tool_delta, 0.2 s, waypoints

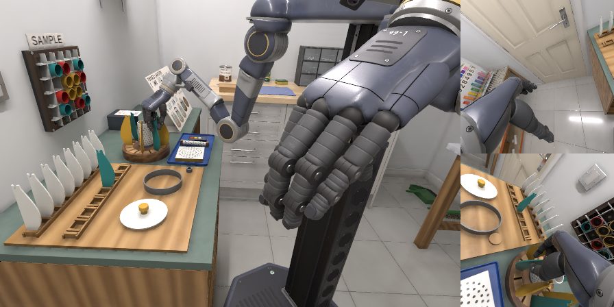R -267 349 898, -7 100 2, -73 -4 -69, 5, tips 15 32 124, 16 61 126, 7 43 68, -10 40 62, -22 39 56. L 95 126 203, 0 100 0, 89 0 46, 96, tips 15 12 123, 21 -106 124, 4 -106 125, -13 -107 122, -28 -104 102. Base. Camera 485, 2 44 90, 100 -5 0

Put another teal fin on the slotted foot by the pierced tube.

R514500487500500500499t500500500i500500500m499500505r500500500l500500500 L501499500 B500500500
